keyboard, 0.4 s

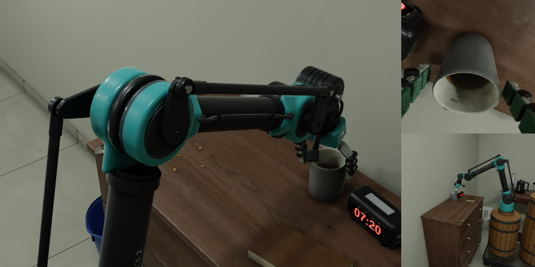R 250 906 1125, 18 95 27, -83 0 56, 96. Camera 988, -2 58 81, 100 3 0

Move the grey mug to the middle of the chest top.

> d2 f10 w3
